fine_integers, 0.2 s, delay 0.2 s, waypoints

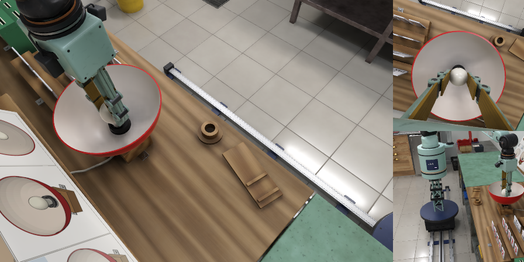R 975 541 168, 0 0 -100, -99 -14 0, 52. Camera 558 629 670, 39 -31 -86, -70 -71 -7
97519,54088,16814,-23689,20631,24,5235

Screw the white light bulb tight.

97535,53907,16883,-15473,27332,2,4961
